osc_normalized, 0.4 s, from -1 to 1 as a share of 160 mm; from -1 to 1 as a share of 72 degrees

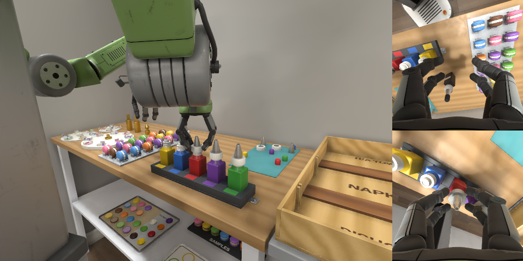R 340 -130 982, 0 1 -100, 18 -98 -1, 29, tips 19 -22 147, 18 23 147, -18 23 147, -18 -23 147. L 435 100 1044, 0 0 -100, 58 81 0, 52, tips 19 34 146, 18 -34 146, -18 -34 146, -18 34 146. Base. Camera -197 -318 1170, 91 32 -25, 32 -95 -4

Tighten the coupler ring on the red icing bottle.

[0.000, -0.001, -0.034, -0.001, -0.004, 0.356, 0.54, 0.000, 0.000, 0.000, 0.000, 0.000, 0.000, 0.000, 0.000, 0.000, 0.000, 0.000, 0.000, 0.000, 0.000, 0.000, 0.000, 0.000, 0.000, 0.15, 0.000, 0.000, 0.000, 0.000, 0.000, 0.000, 0.000, 0.000, 0.000, 0.000, 0.000, 0.000, 0.000, 0.000, 0.000]
